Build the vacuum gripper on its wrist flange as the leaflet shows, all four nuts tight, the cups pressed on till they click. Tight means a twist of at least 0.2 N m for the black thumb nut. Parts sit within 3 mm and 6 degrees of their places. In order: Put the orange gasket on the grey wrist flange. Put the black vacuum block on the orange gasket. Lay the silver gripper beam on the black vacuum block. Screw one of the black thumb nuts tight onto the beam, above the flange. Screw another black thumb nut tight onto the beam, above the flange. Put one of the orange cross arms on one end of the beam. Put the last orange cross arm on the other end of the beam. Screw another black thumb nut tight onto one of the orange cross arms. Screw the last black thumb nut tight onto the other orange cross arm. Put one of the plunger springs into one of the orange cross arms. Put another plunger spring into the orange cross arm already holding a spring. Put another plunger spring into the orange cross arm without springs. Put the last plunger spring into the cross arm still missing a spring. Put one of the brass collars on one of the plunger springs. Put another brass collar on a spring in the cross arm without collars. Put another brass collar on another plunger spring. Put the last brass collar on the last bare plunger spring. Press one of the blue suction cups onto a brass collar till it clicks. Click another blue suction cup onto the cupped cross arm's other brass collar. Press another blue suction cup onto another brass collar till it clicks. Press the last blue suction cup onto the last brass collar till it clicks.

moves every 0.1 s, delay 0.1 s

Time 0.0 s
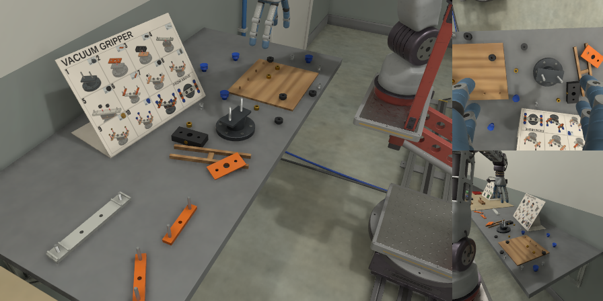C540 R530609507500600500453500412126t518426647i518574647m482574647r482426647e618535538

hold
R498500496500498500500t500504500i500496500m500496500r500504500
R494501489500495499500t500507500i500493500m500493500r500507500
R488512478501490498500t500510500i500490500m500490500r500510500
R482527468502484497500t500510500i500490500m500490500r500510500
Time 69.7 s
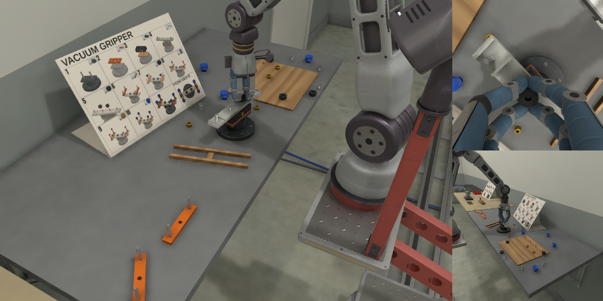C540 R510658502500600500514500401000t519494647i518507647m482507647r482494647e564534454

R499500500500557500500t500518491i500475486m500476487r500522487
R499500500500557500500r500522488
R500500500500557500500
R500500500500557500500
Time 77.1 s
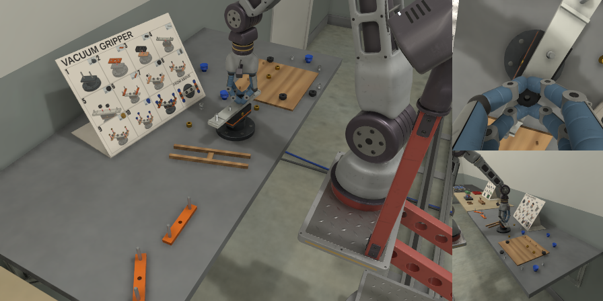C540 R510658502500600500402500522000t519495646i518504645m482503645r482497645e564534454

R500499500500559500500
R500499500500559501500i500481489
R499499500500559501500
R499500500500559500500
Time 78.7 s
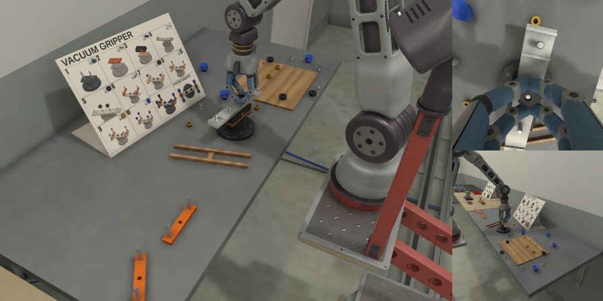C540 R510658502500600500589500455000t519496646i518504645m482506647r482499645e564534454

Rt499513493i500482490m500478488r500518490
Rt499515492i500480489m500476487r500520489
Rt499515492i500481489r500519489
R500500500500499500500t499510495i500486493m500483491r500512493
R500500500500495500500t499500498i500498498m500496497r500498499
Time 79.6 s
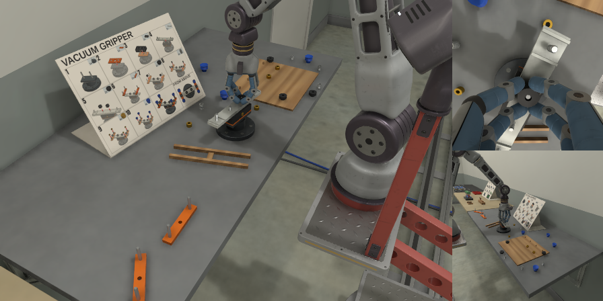C540 R510658502500600500600500492006t518488646i518511646m482510646r482490646e564534454

R500500500500442500500i500502500m500503500r500498500
R500500500500442500500m500500501
R500500500500443500500i500499500m500499500r500501500
R500500500500443500500
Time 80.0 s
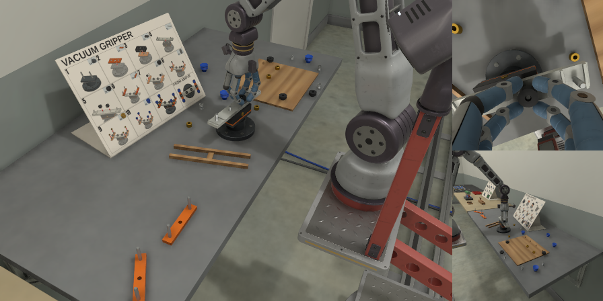C540 R510658502500600500572500569011t519487647i518514646m482514647r482486646e564534454

R500500500500443500500
R500500500499443500500
R500500501500442500500
R500500501500442500500
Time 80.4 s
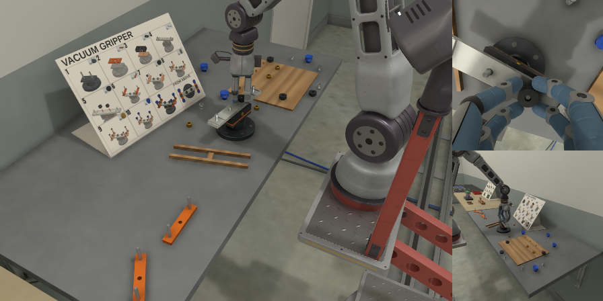C540 R510658502500600500497500600010t519487647i518513646m482513646r482487646e564534454

R500500500500443500500
R500501500500443500500
R500500500500443500500
R500500500500443499500
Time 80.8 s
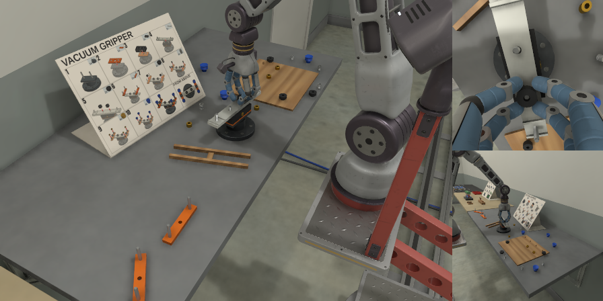C540 R510658502500600500431500572010t519487647i518513646m482513646r482487646e564534454

R500500500500442500500
R500500500500442500500
R500500500500443500500
R500500500500443500500
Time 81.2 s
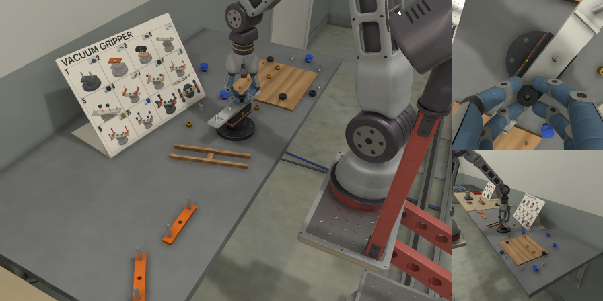C540 R510658502500600500401500486010t519487647i518513646m482513646r482487646e564534454

R500500500500443500500
R500500500500446500500
R500500500500465500500
R500500500
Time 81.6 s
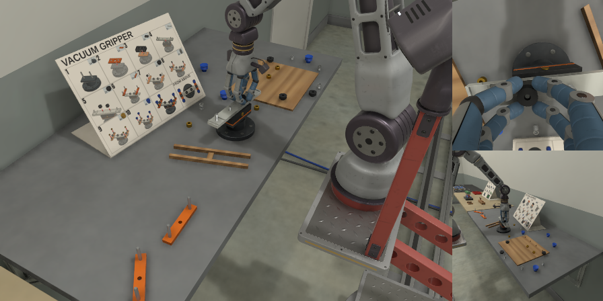C540 R510658502500600500434500425010t519487647i518513646m482513646r482487646e564534454

hold
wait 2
Rt500502500i500499500m500499500r500501500
R500500500500501500500t500505500i500495500m500495500r500504500
R500500500500504500500
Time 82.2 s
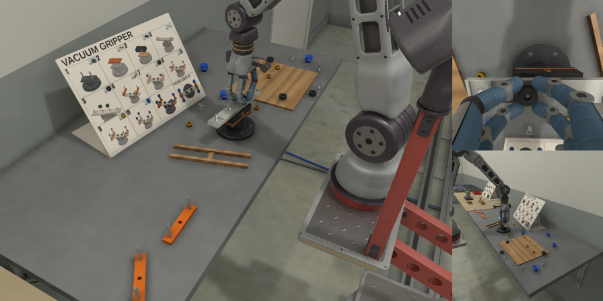C540 R510658502500600500443500418009t519488647i518513646m482513646r482487646e564534454

R500500500500510500500t500505500i500495500m500495500r500504500
R500500500500526500500t500499500i500495500m500495500r500505500
R500500500500542500500t500499500i500494500m500495500
R500500500500550500500t500502500i500498500m500498500r500502500
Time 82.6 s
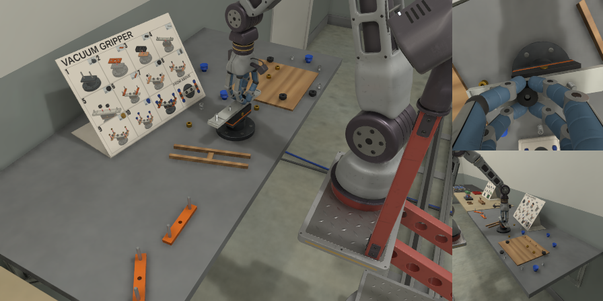C540 R510658502500600500423500436001t519490647i518508647m482508647r482492647e564534454

R500500500500552500500t500509497i500492496m500491496r500507496
R500500500500552500500t500514494i500485492m500483491r500515492
R500500500500552500500t500514494i500485492m500482491r500515492
R500499500500553500500m500486492r500512494
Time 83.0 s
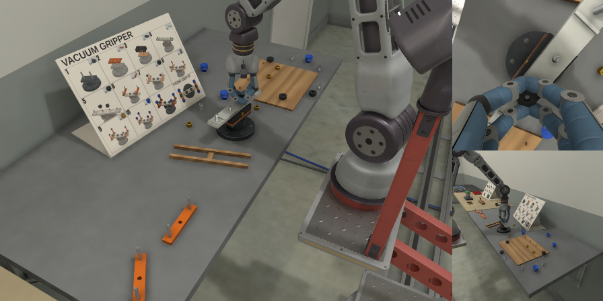C540 R510658502500600500400500506000t519494646i518502645m482505646r482497644e564534454

R500499500500553500500i500487493m500484492r500513494
R500499500500552500500t499514493i500485492m500481490r500515493
R500499500500552500500t499516491i500483490m500477488r500516491
R500500499500553500500t499517491i500482489m500475486r500517490
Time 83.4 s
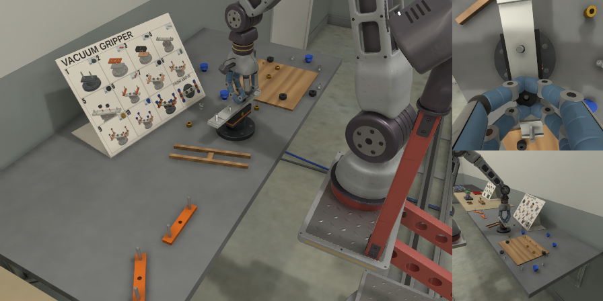C540 R510658502500600500432500573000t519494647i518501644m482508647r482498644e564534454

R500499500500549500500i500483490m500476487
R500499500500532500500
hold
hold
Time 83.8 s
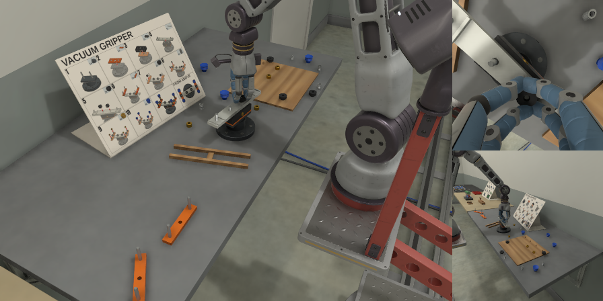C540 R510658502500600500481500598000t519492647i518500644m482509648r482501643e564534454

Rm500473485
R499500499500503500500
R499500499500519500500
R499500499500533500500
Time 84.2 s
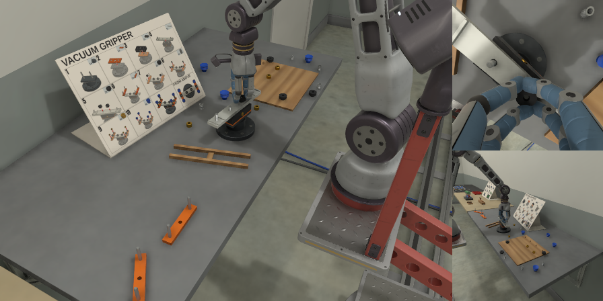C540 R510658502500600500486500599000t519491648i518500644m482510648r482501643e564534454

R499500499500526500500
hold
Rr500514492
hold
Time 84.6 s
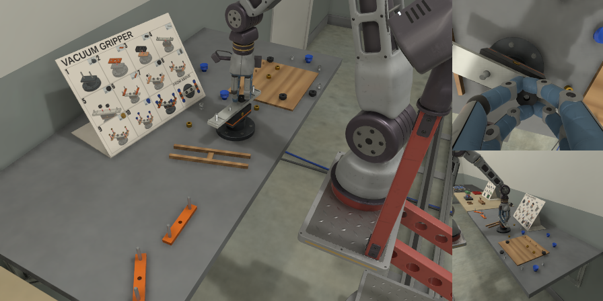C540 R510658502500600500515500599000t519491648i518500644m482510648r482501643e564534454

R499500499500503500500
R499500499500513500500
R499500499500522500500
R499500499500518500500
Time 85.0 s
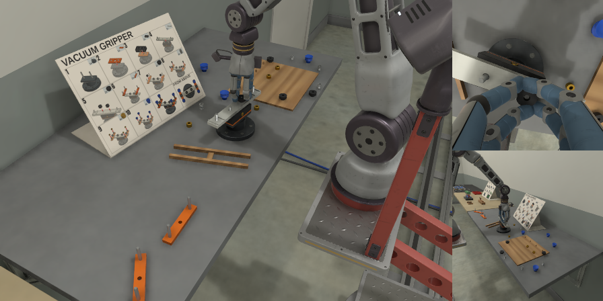C540 R510658502500600500522500597000t519491648i518500644m482510648r482502643e564534454

hold
hold
R498500500
R498500500500503500500
R498500500500513500500
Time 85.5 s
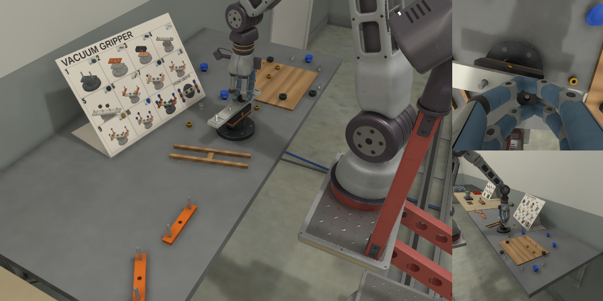C540 R510658502500600499537500593000t519491648i518500644m482510648r482502642e564534454

R498500500500522500500
R498500500500518500500
hold
hold
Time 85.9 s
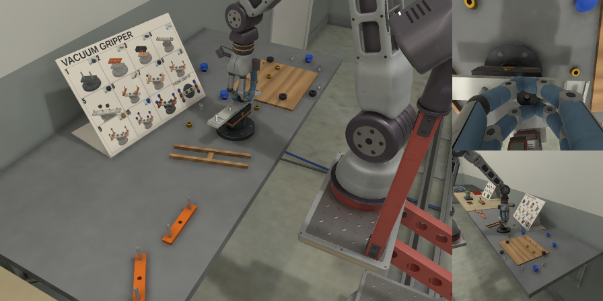C540 R510658502500600499554500584000t519491648i518500643m482511648r482503642e564534454

hold
R498500500501513500500
R498500500501524500500
R498500500500519500500
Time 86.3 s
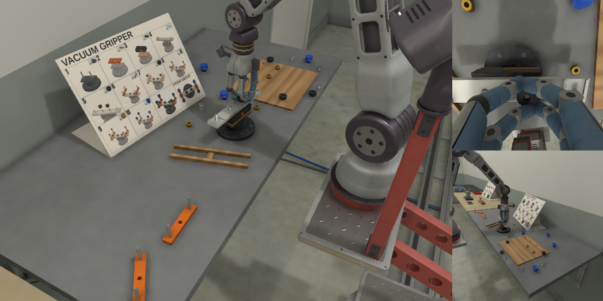C540 R510658502500600500562500579000t519491648i518499643m482511648r482503642e564534454

hold
hold
hold
R499501500500514501500
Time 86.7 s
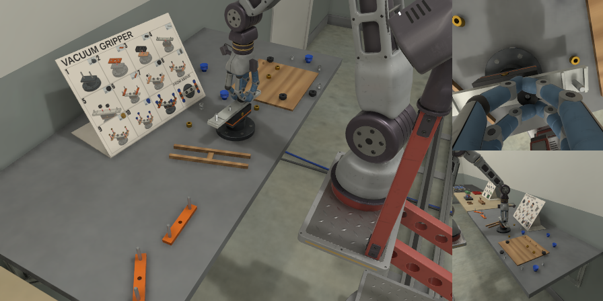C540 R510658502501600499574500568000t519491648i518499643m482512649r482504642e564534454

R499501500500524501500
R499502500501519500500
hold
R499503500500502500500
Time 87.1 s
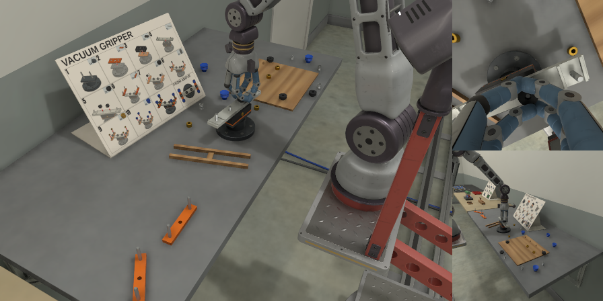C540 R510658502500600499586501551000t518491648i518498643m482513649r482505641e564534454

Ri500486492r500510494
hold
R500502500500498500500
R500501500500488500500t500513493i500496497m500479490r500501499
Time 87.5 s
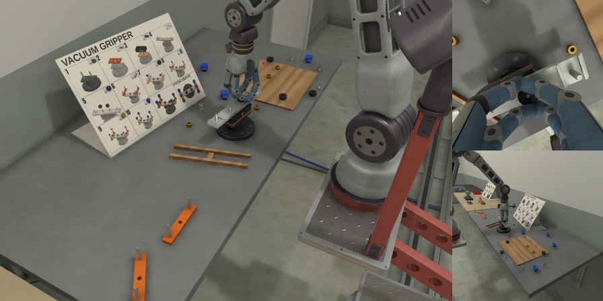C540 R510658502500600500587500549000t518490648i518498643m482513649r482505641e564534454

R499500500500478500500t500497497i500514502m500498496r500483504
R499499500500474500500t500485499i500526504m500512498r500472505
R499499500500474500500t500484499i500526504m500515499r500470505
R500497500500479500500i500522503r500470504
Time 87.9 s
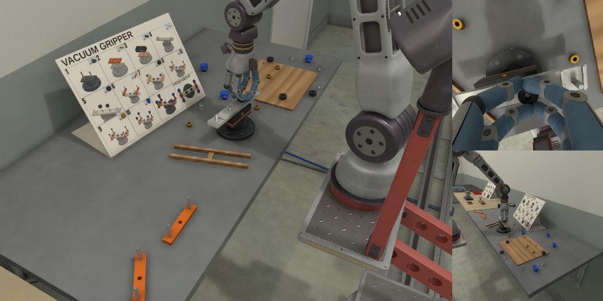C540 R510657502500600500576500566000t518489646i518502642m482511647r482500641e564534454

R501492500500486500500i500509501r500488501
R501487500500493500500t500499500r500498500
R501484501500495500500r500503500
R506484506500490500500i500499500r500503500
